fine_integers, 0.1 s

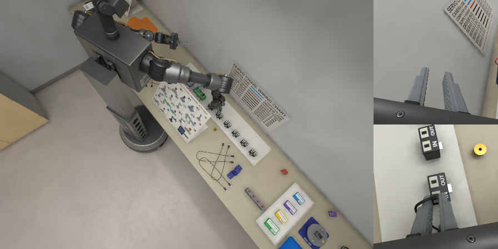R 324 -624 861, -15 -45 -88, -95 30 0, 12. L 547 -139 1082, 36 -93 0, -49 -19 -85, 24. Base. Camera -386 -664 2284, 30 13 -94, 55 -84 6
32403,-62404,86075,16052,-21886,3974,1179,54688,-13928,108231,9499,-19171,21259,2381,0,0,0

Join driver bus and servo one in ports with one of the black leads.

32381,-62365,85755,16061,-21879,3966,0,54680,-13926,108228,9488,-19163,21259,2381,-5,0,3
